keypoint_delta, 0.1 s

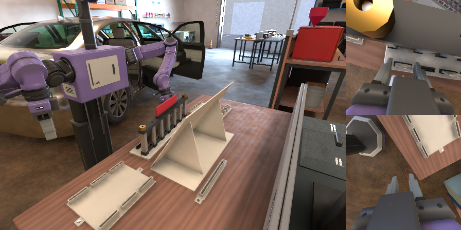R -401 326 523, 0 100 0, 53 0 -85, 29. L 1 499 1019, 33 93 -17, -46 0 -89, 56. Base. Camera 537, 0 45 89, 100 1 0

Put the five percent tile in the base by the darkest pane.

R500500500 L499491500500500499500500499 B500500500
